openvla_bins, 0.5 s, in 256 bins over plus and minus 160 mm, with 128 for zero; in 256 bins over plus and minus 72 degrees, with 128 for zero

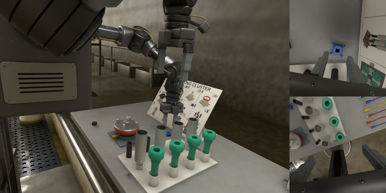R 77 -69 534, -8 96 28, 44 29 -85, 110. L 130 147 958, -7 96 28, 95 -2 32, 42. Base. Camera 460, 7 -96 -29

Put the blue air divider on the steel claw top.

128 128 128 128 128 128 255 125 158 137 128 128 128 98 128 128 128
